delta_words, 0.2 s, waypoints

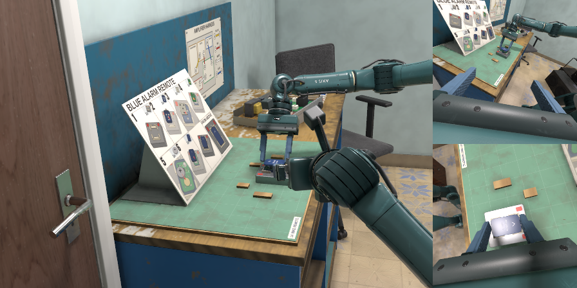R 134 506 1200, -17 84 -52, -95 1 32, 57. L 146 329 732, -2 34 94, 100 -1 3, 110. Base. Camera 578, -2 35 93, 100 6 0

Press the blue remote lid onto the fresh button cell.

R right 1 down 3 tipaway 0 close 6 L right 0 B500500500
